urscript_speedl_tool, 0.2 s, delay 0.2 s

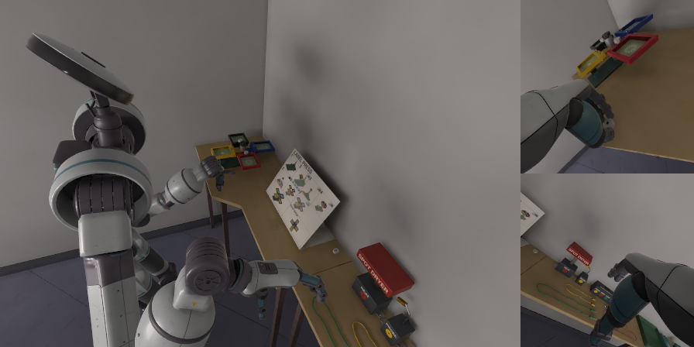R 91 633 307, 34 93 -15, 92 -30 24, 119, tips 21 -14 152, 30 130 154, 6 130 155. L -192 968 1101, -1 100 0, 9 0 -100, 16, tips 20 -39 153, 34 -77 154, 9 -74 154. Base. Camera 1019, 2 62 78, 100 -3 0

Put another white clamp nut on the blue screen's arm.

speedl(in_tool([0.000, 0.000, 0.000, 0.00, 0.00, 0.00]), a=5) # right
rq_move(0) # right
set_thumb([0.000, 0.000, 0.000]) # right
set_index([0.000, 0.000, 0.000]) # right
set_middle([0.000, 0.000, 0.000]) # right
speedl(in_tool([0.114, -0.129, -0.121, 0.28, 0.37, 0.13]), a=5) # left
rq_move(254) # left
set_thumb([0.000, 0.000, 0.000]) # left
set_index([0.000, 0.000, 0.000]) # left
set_middle([0.000, 0.000, 0.000]) # left
set_base([0.000, 0.000, 0.00])
